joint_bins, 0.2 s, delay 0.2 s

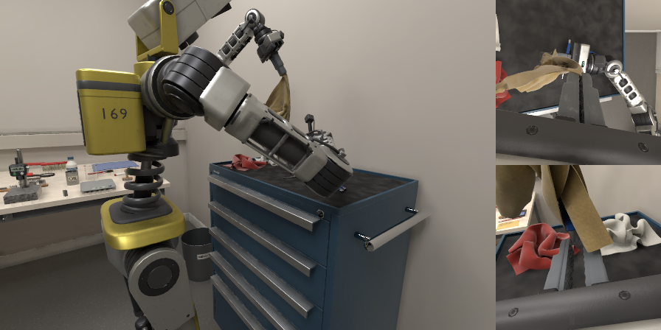R joints 51 24 -55 80 -56 40 -78, 531 59 514, 16 98 -10, 98 -15 14, 13. L joints 109 24 -60 76 -86 100 -134, 503 65 779, 34 -37 -87, -26 -92 29, 2. Torso joints 484. Base. Camera -117 -626 614, 55 81 -20, 83 -56 0

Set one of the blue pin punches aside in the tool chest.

130 129 127 131 127 126 132 30 128 128 128 128 128 128 128 0 128 128 128 128
